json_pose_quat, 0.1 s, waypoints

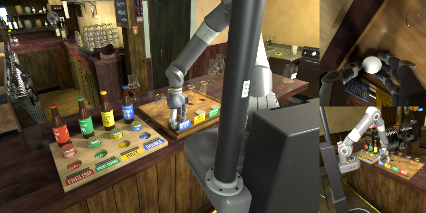R 523 55 32, 1 -1 -100, 79 -61 1, 55, tips 0 -42 176, 30 21 178, 0 36 178, -30 21 179. Base. Camera -376 403 622, 85 -25 -46, -29 -95 -4
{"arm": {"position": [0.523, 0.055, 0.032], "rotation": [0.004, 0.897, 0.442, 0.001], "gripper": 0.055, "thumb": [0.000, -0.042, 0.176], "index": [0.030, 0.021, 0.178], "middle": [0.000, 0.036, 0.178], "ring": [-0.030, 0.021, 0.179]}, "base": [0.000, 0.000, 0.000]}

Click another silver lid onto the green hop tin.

{"arm": {"position": [0.523, 0.054, 0.027], "rotation": [0.006, 0.895, 0.446, -0.001], "gripper": 0.039, "thumb": [0.000, -0.037, 0.175], "middle": [0.000, 0.035, 0.177], "ring": [-0.030, 0.021, 0.178]}, "base": [0.000, 0.000, 0.001]}
